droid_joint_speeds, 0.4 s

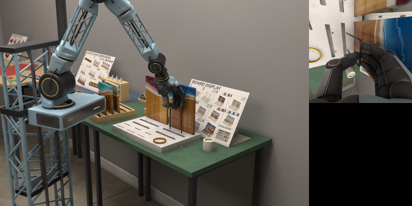R joints -10 23 31 129 23 8 -55, 496 417 187, 17 44 -88, 32 82 47, 0, tips 0 -13 175, 30 10 178, 0 10 178, -30 10 178. Torso joints 527. Base. Camera 1344 -1417 812, -45 84 -29, 88 47 0

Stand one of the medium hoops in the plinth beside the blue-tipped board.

[0.00, 0.05, 0.01, 0.01, -0.01, -0.06, -0.01, 1.00, 0.000, 0.000, 0.000, 0.000, 0.000, 0.000, 0.000, 0.000, 0.000, 0.000, 0.000, 0.000, 0.000, 0.000, 0.000, 0.000]
